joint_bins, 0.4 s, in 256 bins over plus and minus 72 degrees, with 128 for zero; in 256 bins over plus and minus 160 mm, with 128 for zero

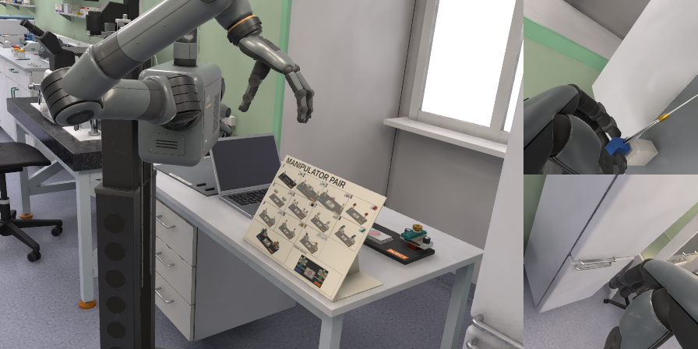R joints 110 141 -76 112 -74 89 -172, 339 -448 531, 0 0 -100, 98 -19 0, 96, tips 17 -13 122, 29 106 123, 6 107 125, -18 107 121. L joints -42 54 44 53 69 -35 -29, -15 908 81, -26 23 -94, -68 -73 0, 19, tips 17 -29 124, 25 -63 125, 6 -64 125, -13 -40 67. Torso joints 680. Base. Camera 419 -1409 715, -9 95 -31, 99 12 7

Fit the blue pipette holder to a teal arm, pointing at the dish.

128 128 128 128 128 128 128 255 128 128 128 128 128 128 128 128 128 128 128 128 128 128 128 127 128 128 127 0 128 124 127 128 131 127 128 132 128 128 128 128 128 128 128 128
